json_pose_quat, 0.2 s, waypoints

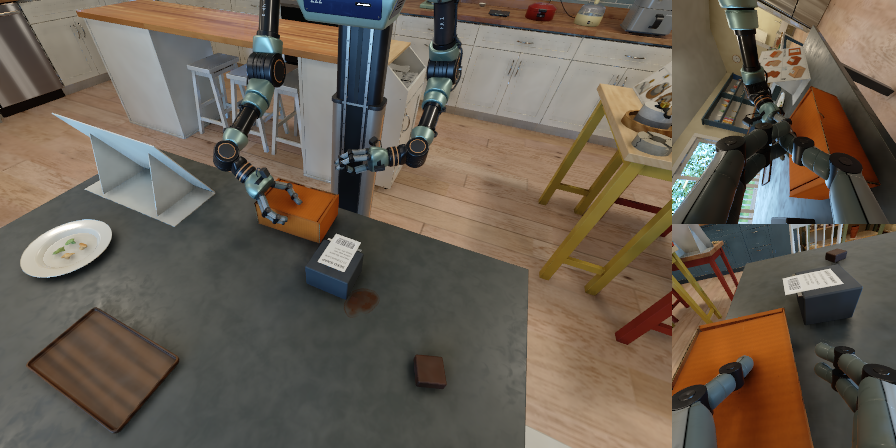R 478 0 852, 2 84 -54, 99 -10 -12, 65, tips 0 -42 146, 12 40 146, -12 40 146. L 313 89 932, 45 -88 -17, -34 0 -94, 0, tips 0 4 142, 12 -2 145, -12 -3 145. Base. Camera 1076 378 1469, -67 -26 -69, -38 92 3
{"right": {"position": [0.478, 0.000, 0.852], "rotation": [0.357, -0.669, -0.569, -0.317], "gripper": 0.065, "thumb": [0.000, -0.042, 0.146], "index": [0.012, 0.040, 0.146], "middle": [-0.012, 0.040, 0.146]}, "left": {"position": [0.313, 0.089, 0.932], "rotation": [0.052, -0.290, 0.707, -0.643], "gripper": 0.000, "thumb": [0.000, 0.004, 0.142], "index": [0.012, -0.002, 0.145], "middle": [-0.012, -0.003, 0.145]}, "base": [0.000, 0.000, 0.000]}

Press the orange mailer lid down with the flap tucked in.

{"right": {"position": [0.481, -0.005, 0.865], "rotation": [0.346, -0.666, -0.581, -0.317], "thumb": [0.000, -0.041, 0.145], "middle": [-0.012, 0.041, 0.146]}, "left": {"position": [0.331, 0.106, 0.925], "rotation": [0.069, -0.315, 0.705, -0.632], "thumb": [0.000, 0.014, 0.142], "index": [0.012, -0.012, 0.145], "middle": [-0.012, -0.013, 0.145]}}
